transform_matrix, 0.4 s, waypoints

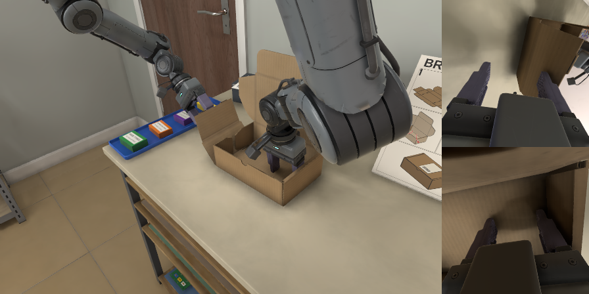R 391 -105 17, 17 -2 -99, -11 -99 0, 65. L 410 182 74, -8 -75 -65, -8 -65 76, 76. Base. Camera -183 -434 560, 59 57 -57, 65 -76 -8
right matrix: 0.979 -0.115 0.170 0.391 -0.113 -0.993 -0.018 -0.105 0.171 -0.001 -0.985 0.017; gripper: 0.065
left matrix: 0.994 -0.076 -0.083 0.410 -0.113 -0.647 -0.754 0.182 0.004 0.759 -0.652 0.074; gripper: 0.076
base: 0.000 0.000 0.000

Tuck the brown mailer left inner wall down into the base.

right matrix: 0.978 -0.115 0.175 0.389 -0.114 -0.993 -0.014 -0.105 0.175 -0.007 -0.984 0.007; gripper: 0.064
left matrix: 0.994 -0.071 -0.088 0.408 -0.113 -0.597 -0.794 0.108 0.004 0.799 -0.601 0.087; gripper: 0.077
